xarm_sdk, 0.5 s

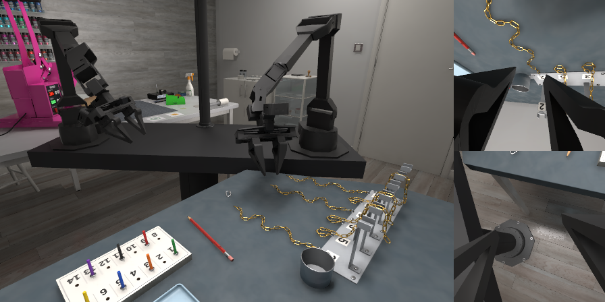R 336 -100 962, 7 57 -82, 99 -15 -2, 66. L 419 268 909, 59 16 -79, -29 96 -2, 30. Camera 974 209 1180, -92 -8 -37, -9 100 0
right.set_servo_cartesian([336.2, -100.2, 961.7, -178.3, -35.3, 80.5])
right.set_gripper_position(850)
left.set_servo_cartesian([419.2, 267.6, 909.5, -178.6, 37.4, -162.0])
left.set_gripper_position(389)

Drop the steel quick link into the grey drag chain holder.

right.set_servo_cartesian([336.1, -100.2, 961.9, -178.3, -35.2, 80.6])
left.set_servo_cartesian([357.9, 189.6, 862.8, -179.6, 38.0, -169.3])
